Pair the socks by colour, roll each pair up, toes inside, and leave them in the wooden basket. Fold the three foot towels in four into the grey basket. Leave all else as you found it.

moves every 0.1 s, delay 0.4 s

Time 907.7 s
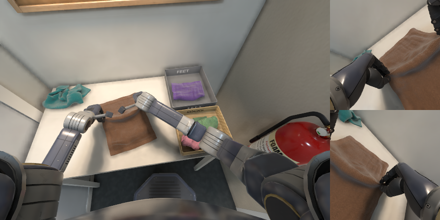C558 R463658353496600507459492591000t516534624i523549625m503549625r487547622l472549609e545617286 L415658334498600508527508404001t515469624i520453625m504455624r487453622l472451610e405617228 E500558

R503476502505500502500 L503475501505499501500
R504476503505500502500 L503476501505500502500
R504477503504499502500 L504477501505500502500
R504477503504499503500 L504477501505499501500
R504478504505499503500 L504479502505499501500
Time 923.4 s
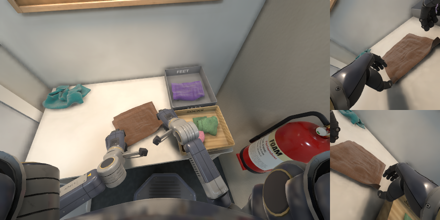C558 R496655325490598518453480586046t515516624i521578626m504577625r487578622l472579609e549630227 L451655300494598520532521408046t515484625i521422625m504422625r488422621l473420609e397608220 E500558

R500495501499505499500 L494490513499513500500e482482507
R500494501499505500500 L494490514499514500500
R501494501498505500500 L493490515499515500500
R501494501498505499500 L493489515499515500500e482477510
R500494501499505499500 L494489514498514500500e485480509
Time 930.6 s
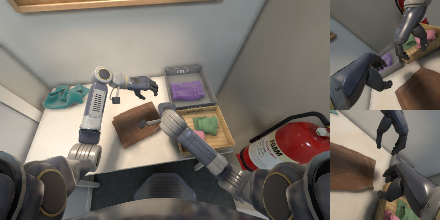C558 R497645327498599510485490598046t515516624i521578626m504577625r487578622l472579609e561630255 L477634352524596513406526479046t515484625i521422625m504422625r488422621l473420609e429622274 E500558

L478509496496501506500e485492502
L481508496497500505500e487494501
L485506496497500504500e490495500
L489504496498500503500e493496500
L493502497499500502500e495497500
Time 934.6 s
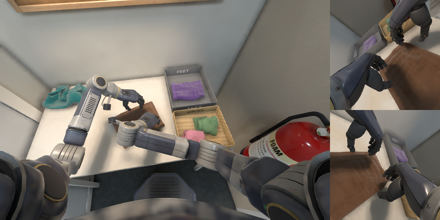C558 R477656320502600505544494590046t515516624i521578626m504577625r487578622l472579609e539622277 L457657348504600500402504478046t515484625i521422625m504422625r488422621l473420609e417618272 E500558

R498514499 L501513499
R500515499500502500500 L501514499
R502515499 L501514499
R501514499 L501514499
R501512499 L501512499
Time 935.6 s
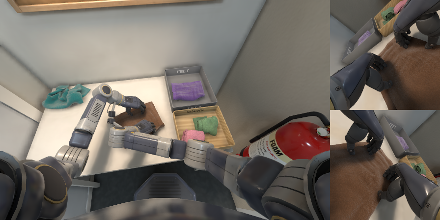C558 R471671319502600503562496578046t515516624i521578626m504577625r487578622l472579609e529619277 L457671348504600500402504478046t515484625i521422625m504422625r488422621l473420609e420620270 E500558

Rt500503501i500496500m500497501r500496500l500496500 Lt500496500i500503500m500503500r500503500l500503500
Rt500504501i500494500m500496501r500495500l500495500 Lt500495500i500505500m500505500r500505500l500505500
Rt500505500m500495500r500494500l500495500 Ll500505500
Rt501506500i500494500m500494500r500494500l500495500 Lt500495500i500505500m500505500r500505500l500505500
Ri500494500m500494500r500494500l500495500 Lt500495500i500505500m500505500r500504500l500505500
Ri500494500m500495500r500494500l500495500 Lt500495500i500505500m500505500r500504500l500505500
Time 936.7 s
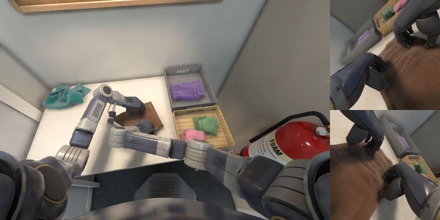C558 R471672319502600503562497578035t514519625i521569626m504569626r487568622l472570609e529619277 L457672349503600501402503478037t515482625i521430625m504430625r488430621l472429609e420620271 E500558

Rm500495500r500494500l501495500 Lt500492500i500507500m500505500r500504500l500505500
Rt500506500i500493499m500496500r500495500l501495500 Lt501491499i500508499m500506500r500504500l500505500
Rt500505500i499493499m500495500r500495500l500495500 Lt501490499i500509499m500506500r500504500l500505500
Rt500506500i499493499m500495500r500494500l500495500 Lt501496499i499508499m500506500r500504500l500505500
Rt500507500i499493499m500495500r500494500l500495500 Li499508499m500506499r500504500l500505500
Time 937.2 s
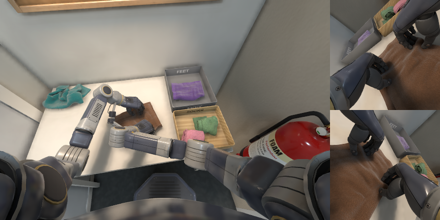C558 R471672320502600503562497578020t515526624i521561626m504561625r487558621l472562609e529619277 L457672349503600501402503478026t514477625i521436626m504437626r488436621l472437609e420620271 E500558

R502505497t500503500i500493499m500495500r500494499l500495500 Li499503499m500506499r500505500l500506500
Ri500495499m500494499l500495500 Lm500506500r500505500l500506500
Ri500498499m500494499 Lm500506500r500505500
Rt500506499i500496499m500498499 Lt501496499i500503499m500502499r500506500l501501500
Rt501513497i499493498m500498498 Lt501489498i500506498m500503498r500506500l501500500
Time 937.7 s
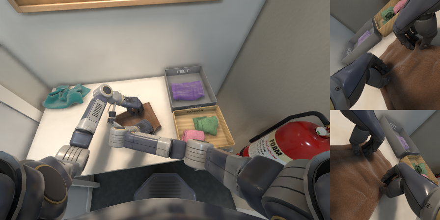C558 R471672320502600503562496578011t515529625i521556626m504556626r487552622l472555609e529619277 L458672349504600501402504478014t514472625i522443627m504443626r488442621l472444609e420620271 E500558

Rt501519494i499489496m500496497 Lt502483496i499509497m500505497
Rt502523492i499487495m500494497 Lt502479494i499511496m500506497
Rt502522493 Ll500501500
Lm500506497
Lt502482495i499510497m501507497
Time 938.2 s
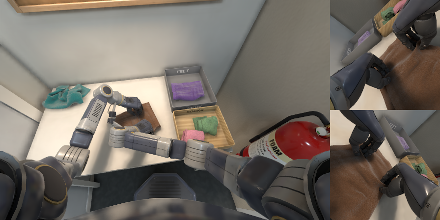C558 R471671320502600503562496578008t515530625i522554626m504553626r487548622l472549609e529619277 L458672349504600501402504478011t514472624i521445626m504447626r488451622l473450609e419620271 E500558

hold
Li499510496
Lt502482494i499511496m500508497
Lt502481494
hold
Li498511496m501508497
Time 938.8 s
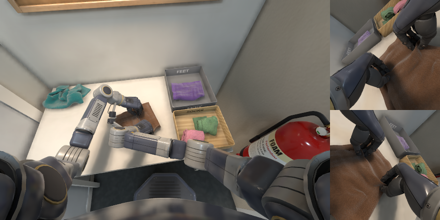C558 R471672320502600503562496578005t516533625i523552626m503553625r487548622l472549609e529619277 L458672349504600501402504478005t515468624i522447626m504448626r488452622l473451609e420620271 E500558

hold
hold
Lt502480494i499511496m500508496
hold
hold
Lt502479493i498512495m501509496
hold
hold
L498504500
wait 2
R502500498 L498499500
R502494498e502498504 L498493500500500500500
R502487498500500499500m501494498 L498486500
R502480498501500499500 L499479499501500499500
R501476498502500499500i497488495 L500475499501499498500e493496501
R501474498502500498500t501520493 L500473499501499498500
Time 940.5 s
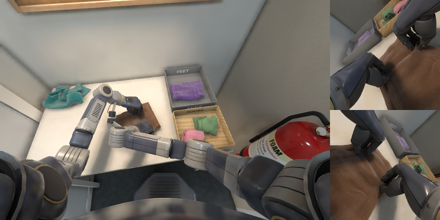C558 R471671319502600503562497578004t516533625i523552626m503553625r487548622l472549609e529619277 L458671349504600500402504478004t515468625i521448626m504449627r488453622l473451609e419620271 E500558

R501475499502499498500 L500474500501499498500
R502477501502497498500 L501475502501498498500
R505477504502496498500 L502475504501497497500
R508477506503497498500 L503475505501496497500
R510478507503497498500 L505476506501496497500
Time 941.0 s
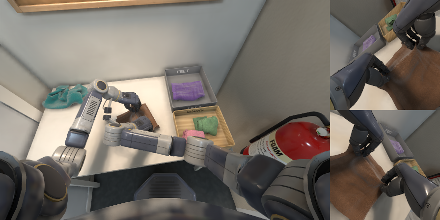C558 R471659319504600506562493578004t515534625i521553626m504553626r487547622l472549609e529618279 L458660348507600501403507478004t515468625i521448626m504449627r488453622l473451609e417620270 E500558

R511478508503496499500e507502501 L505477507501496497500
R512478510502496499500e506505495 L505477508501496497500
R513479511503496498500e505505495 L506479508501496497500
R513481510503496497500e506503498 L507480508502496497500
R514481510503496498500e507502501 L507480508502496496500
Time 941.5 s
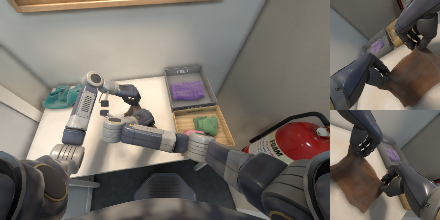C558 R474648322507599510557488581004t515534625i521553626m504553626r487547622l472549609e531617282 L459648350512599503405512473004t514467625i521448626m504449627r488453622l473451609e416618272 E500558

R514481510503496498500 L507481507501495496500
R513482510504495498500 L508482507501495497500
R513483510504494498500 L508482507502495497500
R515483511503494498500 L508483507502495497500
R516484511503494499500 L509484507502495497500
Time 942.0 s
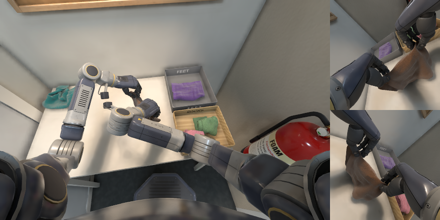C558 R481636329509598516550481585004t516534625i521553626m504553626r487547622l472549609e534619281 L463636356518598507408520465004t514467625i521448626m504449627r488453622l473451609e416616275 E500558

R516485511504494499500 L510484507502495497500
R515486511504495498500 L510485507502495497500
R514487511503495499500 L508487506502495497500
R512490508502496499500 L507490505501496497500
R509493505502497499500 L506493503501497498500
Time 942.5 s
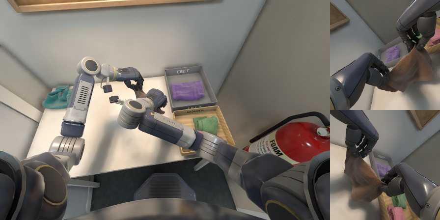C558 R489627336510597524539474588003t516535625i521554626m504553626r487547621l472549609e540619282 L467626360523597511414526457004t514467625i521448626m504448627r488453622l473451609e417615278 E500558

R505496503 L503496502
hold
hold
hold
hold
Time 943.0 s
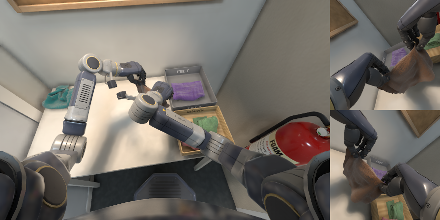C558 R495621341510595529532469590003t516535624i521554626m504553626r487547621l472549609e546620283 L471621364527595515418531451004t513467625i521448626m504448627r488453622l473451609e418615279 E500558

hold
hold
hold
hold
hold
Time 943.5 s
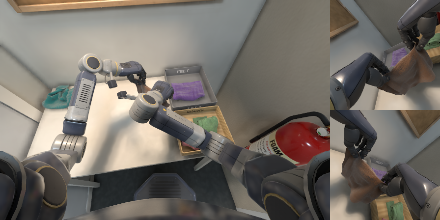C558 R495621341510595529532469590003t516535624i521554626m504553626r487547621l472549609e546620283 L471621364527595516418531451004t513467625i521448626m504448627r488453622l473451609e418615279 E500558

hold
hold
hold
hold
hold
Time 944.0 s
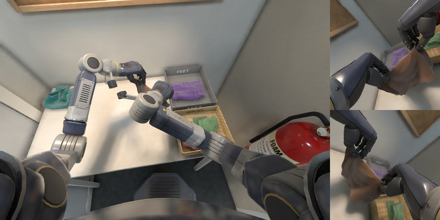C558 R495621341510595529532469590003t516535624i521554626m504553626r487547621l472549609e546620283 L471621364527595516418531451004t513467625i521448626m504448627r488453622l473451609e418615279 E500558

hold
hold
hold
hold
hold
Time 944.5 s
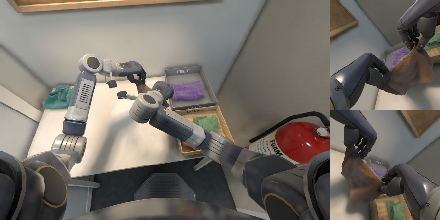C558 R495621341510595529532469590003t516535624i521554626m504553626r487547621l472549609e546620283 L471621364527595516418531451004t513467625i521448626m504448627r488453622l473451609e418615279 E500558

hold
hold
hold
hold
hold
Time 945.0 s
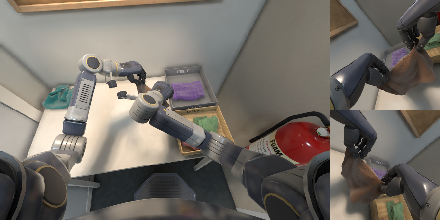C558 R495621341510595529532469590003t516535624i521554626m504553626r487547621l472549609e546620283 L471621364527595516418531451004t513467625i521448626m504448627r488453622l473451609e418615279 E500558

hold
hold
hold
hold
hold
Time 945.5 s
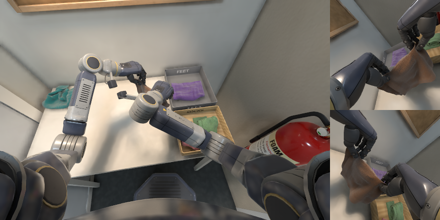C558 R495621341510595529532469590003t516535624i521554626m504553626r487547621l472549609e546620283 L471621364527595516418531451004t513467625i521448626m504448627r488453622l473451609e418615279 E500558

R506498502501499500500 L504497501501498500500
R512496506502497500500 L509495503501497499500
R518494510503494500500 L513494505502495498500e502499502
R522494513504493500500 L516493508503493497500
R524493516504492500500 L518493509503492497500
R525493518504492499500 L519493510503492497500
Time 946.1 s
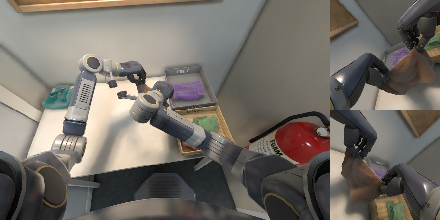C558 R495621342510595529531469590003t516535624i521554626m504553626r487547621l472549609e547620282 L471621364527595516419531451004t513467625i521448626m504448627r488453622l473451609e418615279 E500558

R525493519505492499500 L519493511504491497500
R525494519505491500500e519505487 L518494511504491497500
R524495519505491500500e518504487 L518494511504492497500
R523495520505491500500 L518495512504492497500
R523496520505491500500 L517496512503491497500
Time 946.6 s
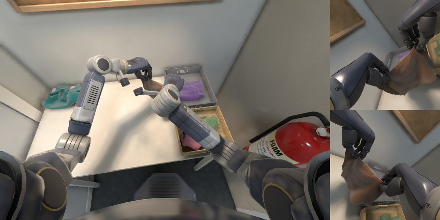C558 R505618350506593536521464591003t517535624i521554627m504553626r487547621l472549609e556623277 L478618369529593523426537443004t513467625i521448626m504448627r488453622l473451609e421615280 E500558

R523496520505492500500 L517496512503491496500
R522497521505492499500 L516497512504491496500
R521498522505492499500 L516498513504491497500
R520498522505492500500 L516498513503491497500
R520498522505491500500 L516498513503491497500
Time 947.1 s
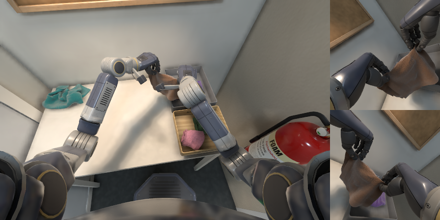C558 R519615362500589545504455589003t517535624i521554627m504553626r487547621l472549609e565625270 L489615377529589534440545434004t512467624i521448626m504448628r488452622l473451609e426616282 E500558

R520499523504491500500 L516500514504492498500
R519500524504492501500e520490508 L516500514504492498500
R519501525504493501500e522488510 L517500515504492498500
R520501526504493501500 L517500516504492498500
R520502528504492502500 L518501516504492499500
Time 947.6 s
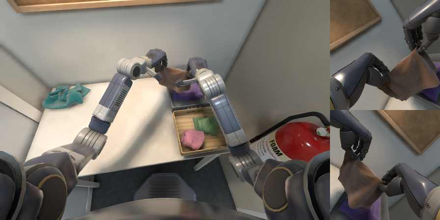C558 R530614375493585552489447584003t518535624i521554627m504553626r487547621l472549609e571624268 L498614385528585544455552428003t512467624i521448626m504448628r488452622l473451609e433617285 E500558

R519502529504492502500 L518502517504492499500
R518502528504493501500 L516503517504492498500
R516503527504493501500 L514502517505492498500
R513504525504493501500e519471519 L512503515505492499500
R512504522504494501500e505481518 L510504514504493499500
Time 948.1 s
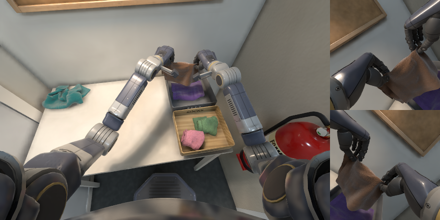C558 R539615389484581556479442579003t518536624i521554627m504552626r487547621l472549609e583617274 L506614394524581553466558426003t512467624i521448626m504448628r488452622l473451609e444615288 E500558

R508505520504494501500 L506505514503493499500
R504506518504495501500 L503507513503494499500
R501512515503497501500 L501513512503496499500
R499519512 L499520510
R498520508501499500500 L499520508502500500500
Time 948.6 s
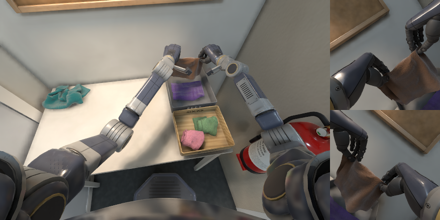C558 R548617404475577559470436571002t518536624i521555627m504552626r487547621l472549609e593604283 L515616404518577562478564426003t512467624i521448626m504448628r488452622l473451609e457612291 E500558

R498517505 L498516505
R498510501501500500500 L499509501
R499502499
R499498498
hold
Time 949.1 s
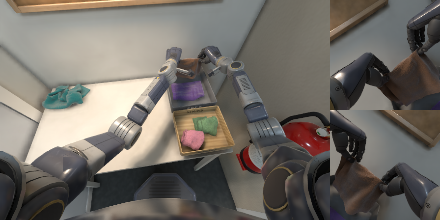C558 R550626414469574560468433566002t518536624i521555627m504552626r487547621l472549609e582606290 L517625412514574566484568428003t512466624i521448626m504448628r488452622l473451609e465609292 E500558

hold
hold
R498498499 L497498499
R497497498 L496498498
hold
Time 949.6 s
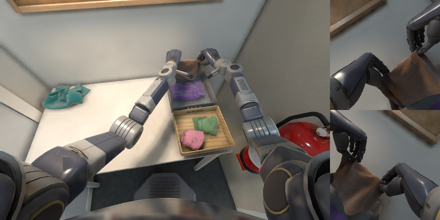C558 R550628415469573561468432566002t518536624i521555627m504552626r487547621l472549609e580607291 L517628413514573566484568428003t512466624i521448626m504448628r488452622l473451609e465609292 E500558

R499498498 L497498498
hold
Ri499485495
hold
hold
Rm500494497
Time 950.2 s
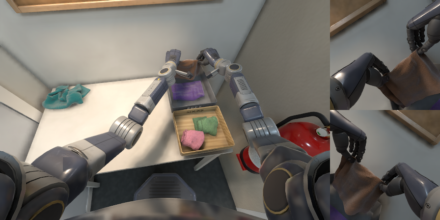C558 R549628415469573561468432566002t518536624i521555627m504552626r487547621l472549609e580607291 L516628413514573566484568428003t512466624i521448626m504448628r488452622l473451609e465609292 E500558

L499498498
Rt498519493
Rm501494497
hold
hold
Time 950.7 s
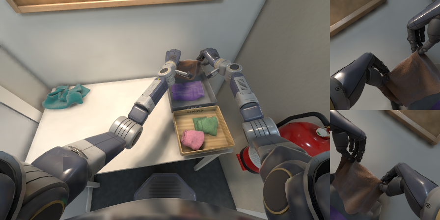C558 R549628415469573561468432566002t519535624i523553627m504552626r487547621l472549609e580607291 L516628413514573566484568428003t512466624i521448626m504448628r488452622l473451609e465609292 E500558

hold
hold
hold
hold
hold
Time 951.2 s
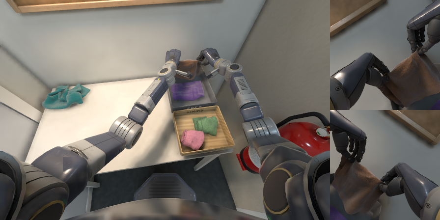C558 R549628415469573561468432566002t519535624i523553627m504552626r487547621l472549609e580607291 L516628413514573566484568428003t512466624i521448626m504448628r488452622l473451609e465609292 E500558

Re494502502
Re489505502
Re486505502
R498498498e485504502
Re485504503
Re486503503
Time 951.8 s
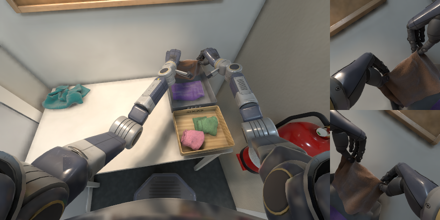C558 R549628415469573561468432566002t519535624i523553627m504552626r487547621l472549609e579607291 L516628413514573566484568428003t512466624i521448626m504448628r488452622l473451609e465609292 E500558

hold
hold
hold
hold
hold
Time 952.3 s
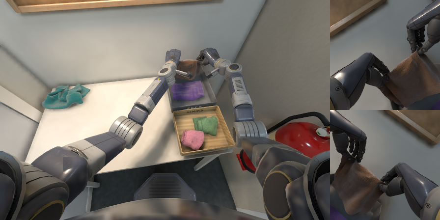C558 R549628415469573561468432566002t519535624i523553627m504552626r487547621l472549609e572610291 L516628413514573566484568428003t512466624i521448626m504448628r488452622l473451609e465609292 E500558

R499501502 L498500502
R499503506501500500500 L498503506501500499500
R498505509 L498505508
R498507509501500500500 L497507508
R498507505 L497507505
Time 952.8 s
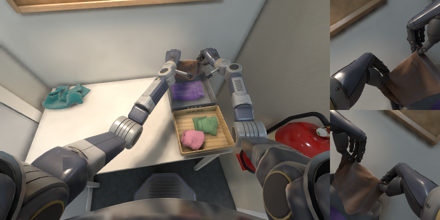C558 R549628415469573561468432566002t519535624i523553627m504552626r487547621l472549609e571610291 L516628413514573566484568428003t512466624i521448626m504448628r488452622l473451609e465609292 E500558

R499507500500500500500 L498507500
R499507494498500499500 L499506493499500500500
R500506489497500498500 L500506488497500501500
R501506485497500498500 L501506484496500501500
R501506484497500499500 L501505482497500501500
